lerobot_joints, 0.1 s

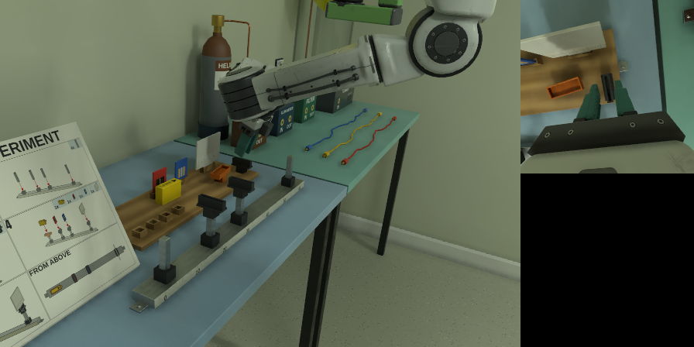R joints -17 67 88 86 -48 -83 109, 840 -252 81, 35 1 -94, 1 -100 -1, 28. Torso joints 469. Base. Camera 209 901 541, 41 -83 -37, -88 -47 8
{"j1.pos": -16.8, "j2.pos": 67.1, "j3.pos": 88.3, "j4.pos": 86.3, "j5.pos": -47.6, "j6.pos": -83.3, "j7.pos": 109.4, "grip.pos": 30, "t1.pos": 468.9, "forward.pos": 0.0, "left.pos": 0.0, "turn_left.pos": 0.0}

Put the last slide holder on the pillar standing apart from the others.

{"j1.pos": -17.0, "j2.pos": 67.0, "j3.pos": 88.5, "j4.pos": 86.4, "j5.pos": -47.3, "j6.pos": -82.9, "j7.pos": 109.5, "grip.pos": 30, "t1.pos": 469.0, "forward.pos": 0.2, "left.pos": -0.1, "turn_left.pos": 0.0}
